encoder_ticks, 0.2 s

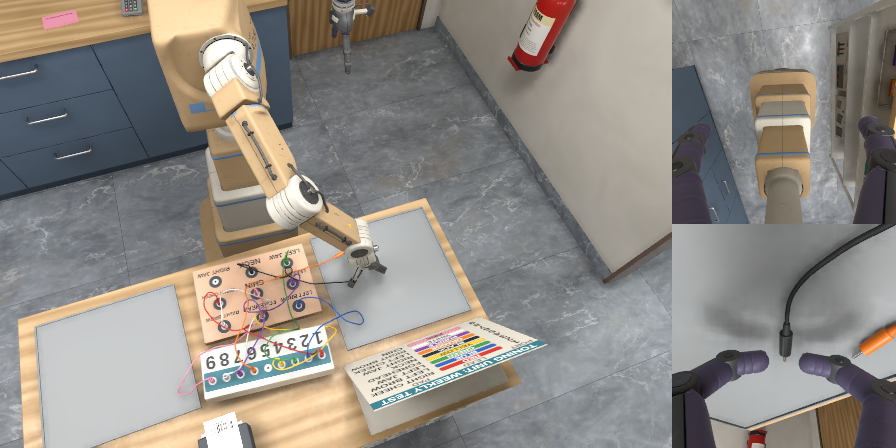R joints 37 72 -84 67 -31 18 -51, 296 -546 27, 22 25 -94, -74 67 0, 23, tips 0 -20 130, 0 20 130. L joints 117 -14 -103 77 -76 30 -88, 348 -19 348, 0 0 -100, 0 -100 0, 126, tips 0 75 146, 0 -74 147. Torso joints 690. Base. Camera 21 -1063 1310, 15 45 -88, 97 -26 3
2474,2868,1095,2805,1695,2252,1472,23,0,-20,130,0,20,130,3379,1885,878,2928,1180,2384,1050,126,0,75,146,0,-74,147,690,0,0,2048

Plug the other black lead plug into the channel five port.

2464,2829,1089,2741,1711,2271,1461,23,0,-20,130,0,20,130,3378,1885,878,2928,1180,2384,1050,126,0,75,146,0,-74,147,690,0,0,2048
